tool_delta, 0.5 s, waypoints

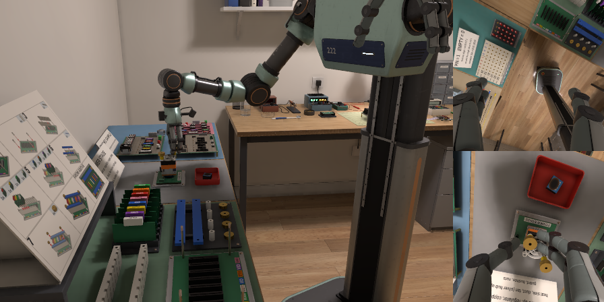R -185 416 1230, 0 100 -1, 39 0 -92, 26, tips 0 -22 145, 12 21 146, -12 21 147. L 271 31 625, 0 100 0, -48 0 88, 126, tips 0 75 145, 12 -74 147, -12 -74 147. Base. Camera 526, 0 33 94, 100 0 0

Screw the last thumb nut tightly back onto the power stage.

R497501500500500370500t500500500i500500500m500500500 L500500500 B500500500
